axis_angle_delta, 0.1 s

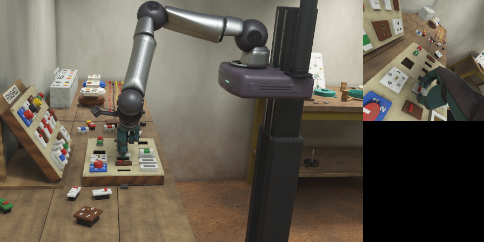R 498 86 62, 0 -1 -100, 0 -100 1, 19, tips 15 30 124, 24 64 125, 6 65 125, -10 42 56, -22 41 51. Base. Camera 549 1355 559, -18 -94 -28, -98 17 6

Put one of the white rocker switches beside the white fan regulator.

position: 0.0 0.0 -0.6; gripper: 0.4; thumb: 0.2 1.7 -0.5; index: -0.1 -0.8 -0.3; middle: -0.1 -0.7 -0.3; ring: 0.0 -0.1 0.1; little: 0.0 0.0 0.0
base: 0.0 0.0 0.0
